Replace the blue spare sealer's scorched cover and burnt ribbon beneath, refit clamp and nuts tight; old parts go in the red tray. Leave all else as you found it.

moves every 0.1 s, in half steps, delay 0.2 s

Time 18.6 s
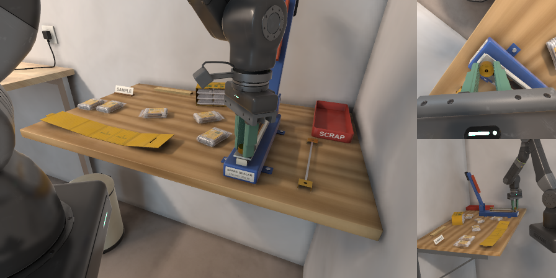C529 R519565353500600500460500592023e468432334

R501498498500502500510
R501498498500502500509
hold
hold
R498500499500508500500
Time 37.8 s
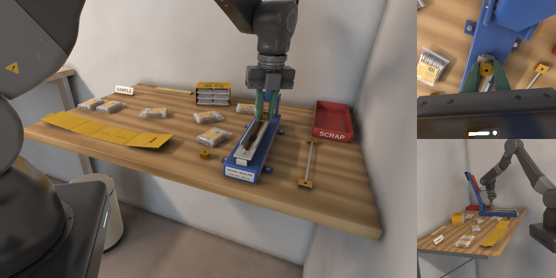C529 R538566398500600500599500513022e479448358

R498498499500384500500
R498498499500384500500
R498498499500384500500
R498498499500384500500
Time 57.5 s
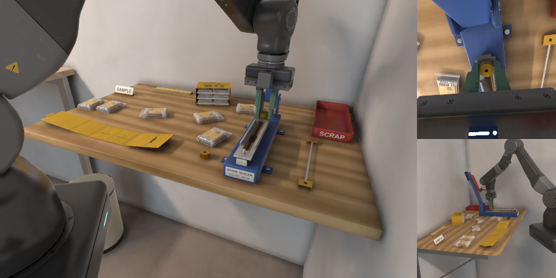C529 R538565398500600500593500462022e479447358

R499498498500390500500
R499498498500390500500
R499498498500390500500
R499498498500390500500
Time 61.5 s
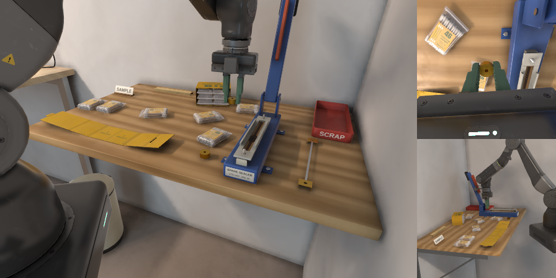C529 R517560408500600499593500464022e465441359

R498568499
R499550498
R499532498
R499514498
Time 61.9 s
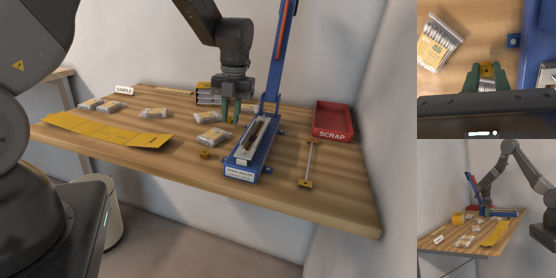C529 R517576409499600500592501461022e470448366

hold
hold
R499498498500500500525
hold
hold
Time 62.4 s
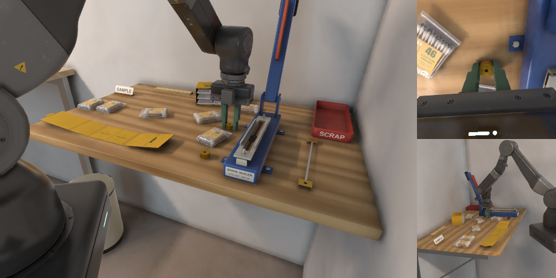C529 R517579408499600500592501461022e471450368

hold
R499492498
R499464498
R499432498
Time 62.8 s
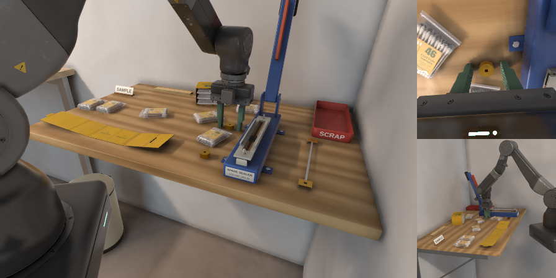C529 R517579408499600500592501461047e471450368

R501406490
R506400475
R515428438
R521468402
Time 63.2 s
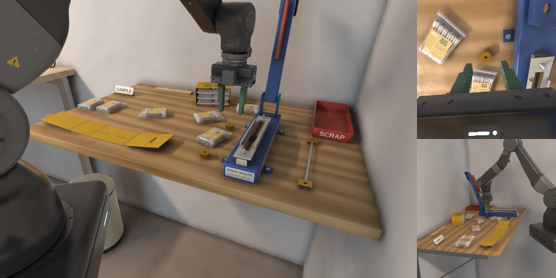C529 R517563407499600500592501461047e467444362

R526490385
R526498385
R523506388
R522514398
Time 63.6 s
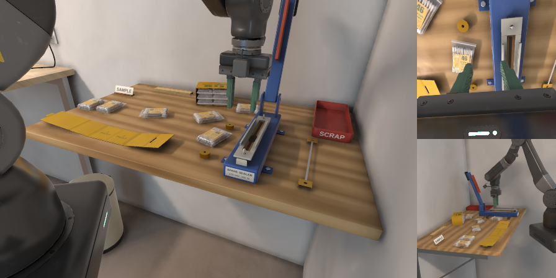C529 R522557387499600500592501461047e466436349

R513528435
R506540475
R499540496
R498530499
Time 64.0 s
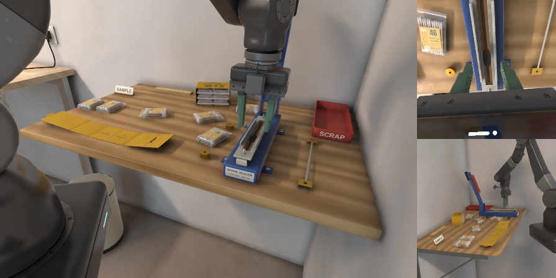C529 R526560370499600501592501461047e469435341

R498514499
hold
hold
R498498499501500498460
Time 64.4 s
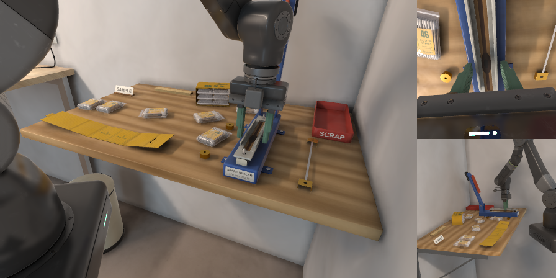C529 R526567369499600500592501461047e473437344

R498500499501500498460
R499500498500500500460
hold
R499498498500502500490
R498498499500500500490
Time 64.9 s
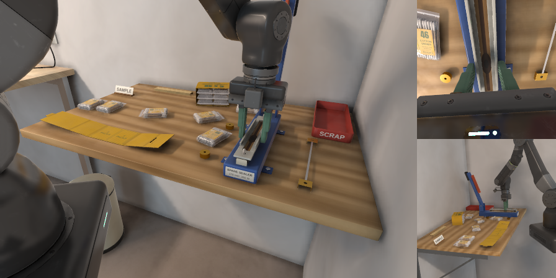C529 R526567369500600500592500461035e473437344

R498496499500500500490
R499484498
R501470498
R507458498
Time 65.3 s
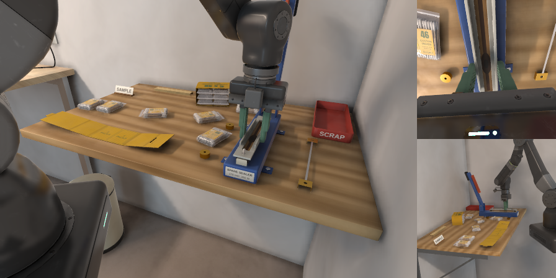C529 R526567369499600500592500461035e473437344

R520452498
R556464496
R589486497
R600508509
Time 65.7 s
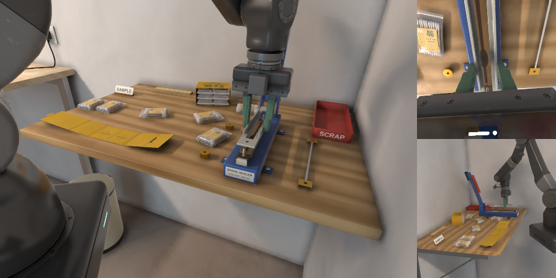C529 R528559369500600500592500461035e470435340

R588522520
R553550518
R520576508
R502578501
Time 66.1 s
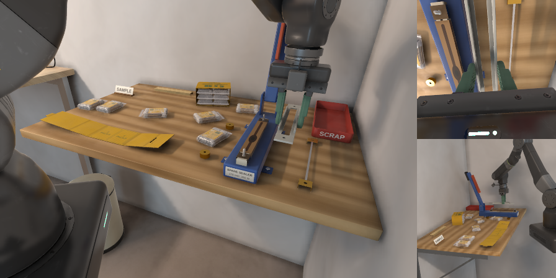C529 R548559371499600500592501461035e482442344

R498564499
R496544499
R497530497
R499514498
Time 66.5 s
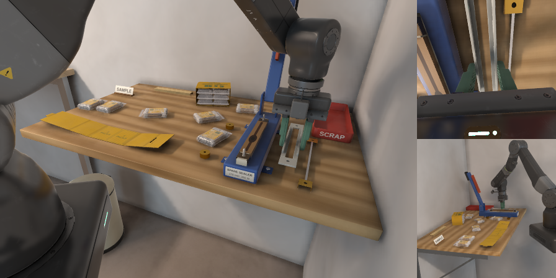C529 R551575373499600500592500461035e490450349

hold
hold
R499498498500500500510
R499498498500500500509
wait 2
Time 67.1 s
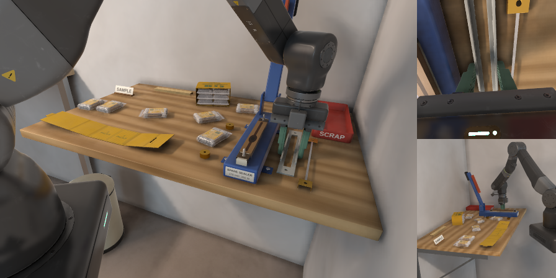C529 R551579373500600500592500461035e492452351

R498494499
R498472499
R498444499
R495416496
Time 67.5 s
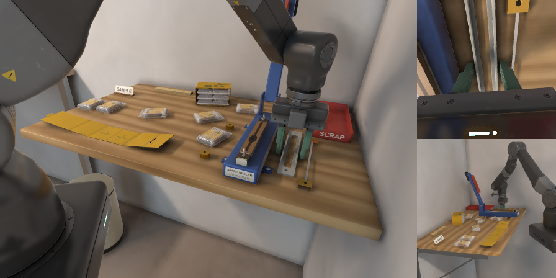C529 R551579373499600500592500461044e492452351

R484408491
R456428479
R426458467
R410480460
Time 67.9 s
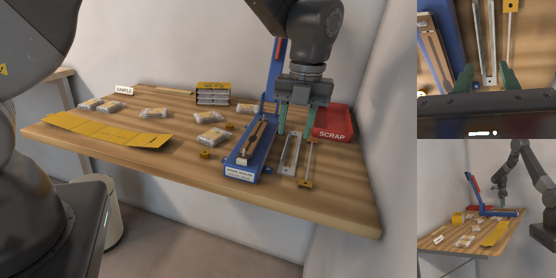C529 R549563372500600500592500461044e484444345

R406496457
R414516460
R430532469
R460538482
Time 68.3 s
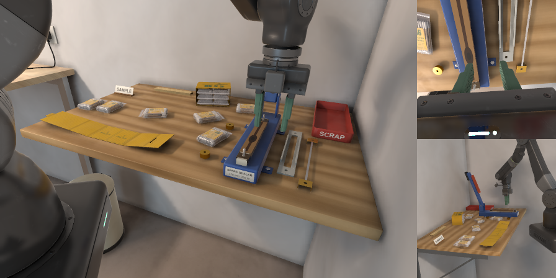C529 R532558364500600500592500461044e471434338

R485538493
R499534498
R501526498
R498514499
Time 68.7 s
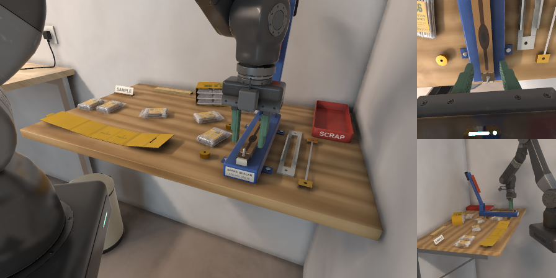C529 R522566360500600500592500461044e470434338

R498504499
hold
hold
hold
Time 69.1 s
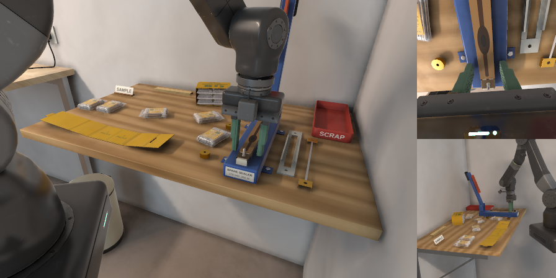C529 R522569360499600500592500461044e472436340

hold
R500498500
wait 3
R499500498500500500478
hold
hold
R498498499
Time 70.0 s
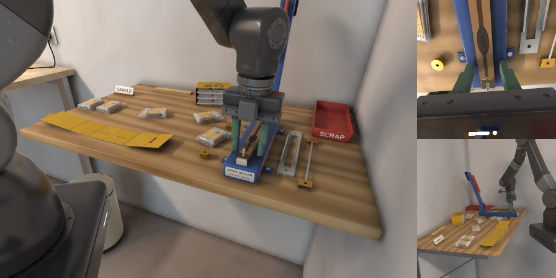C529 R523569360499600500592500461044e472436340

hold
hold
hold
hold
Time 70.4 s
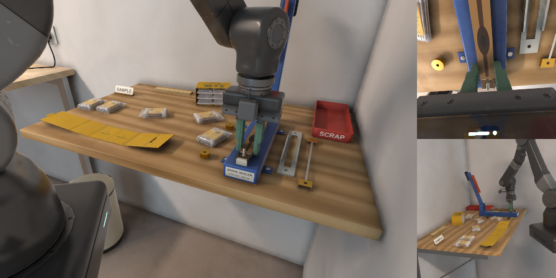C529 R522569360499600500592500461025e472436340

R499490498501500498496
R499474498499500498500
R513456504499500498500
R540446514499500498500
R570456523499500498500
R595478531499500498500
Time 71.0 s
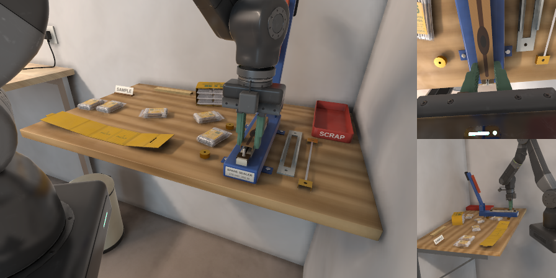C529 R524564360501600499592499461025e469434338

R607496540499500498500
R609500547499500496500
R604500556
R598498563501500496500
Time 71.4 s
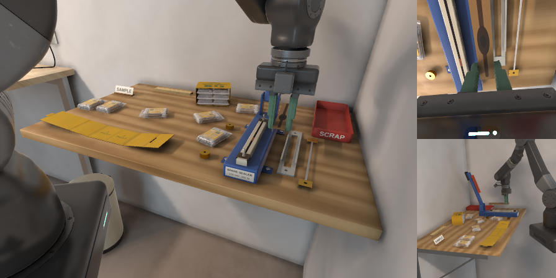C529 R543558367502600498592497461025e477439342

R594498568
R591498571
R590500575501500498500
R588498576
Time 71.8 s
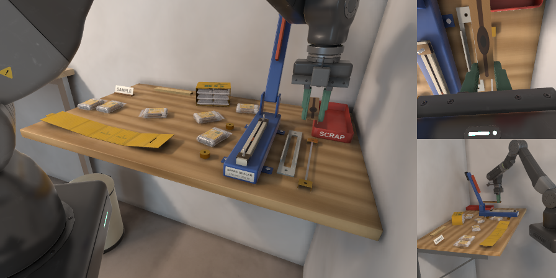C529 R565558381504600498592496461025e491451350

R586504576
R586514574
R566532557
R534550531
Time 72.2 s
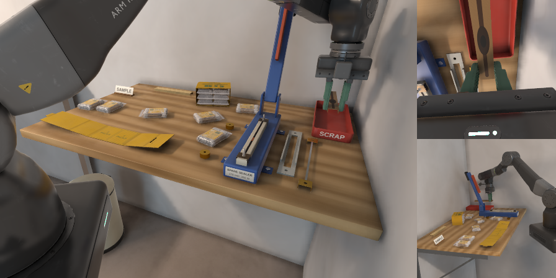C529 R584559398504600497592495461025e503470361

R512544510
R502520501
hold
hold
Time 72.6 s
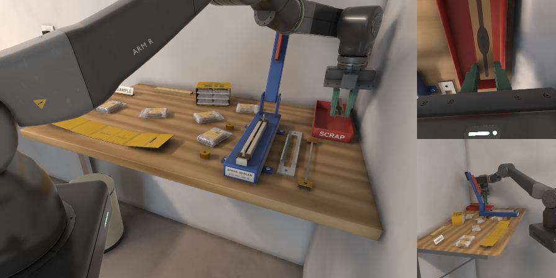C529 R594568406504600498592495461025e510488367

hold
R500522500499500498500
R499542502499502498500
R499544502499502498500
R501528498
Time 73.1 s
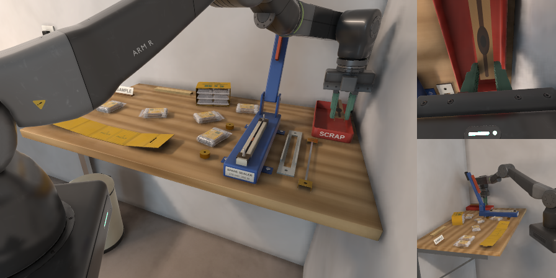C529 R594571406505600497592494461025e511489368

R499512498
hold
hold
R499498498
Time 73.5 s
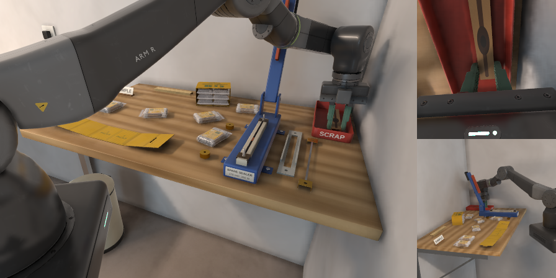C529 R594578407506600497591493460025e511492369

hold
R499498498500500500510
R499498498500500500508
hold
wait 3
